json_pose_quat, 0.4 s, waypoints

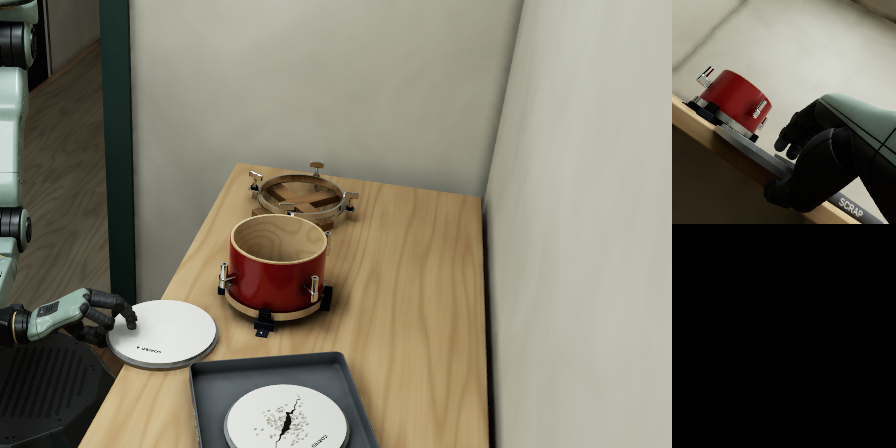R 378 -508 813, 85 5 -53, 53 3 85, 40, tips 20 26 149, 31 86 150, 8 86 150, -14 49 80. Base. Camera 579 -1891 1848, 12 86 -49, 99 -9 9
{"arm": {"position": [0.378, -0.508, 0.813], "rotation": [0.333, 0.602, 0.635, 0.351], "gripper": 0.040, "thumb": [0.020, 0.026, 0.149], "index": [0.031, 0.086, 0.150], "middle": [0.008, 0.086, 0.150], "ring": [-0.014, 0.049, 0.080]}, "base": [0.000, 0.000, 0.000]}

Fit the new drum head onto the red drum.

{"arm": {"position": [0.376, -0.508, 0.812], "gripper": 0.029, "thumb": [0.020, 0.032, 0.149], "index": [0.031, 0.081, 0.150], "middle": [0.008, 0.081, 0.150], "ring": [-0.014, 0.049, 0.079]}}
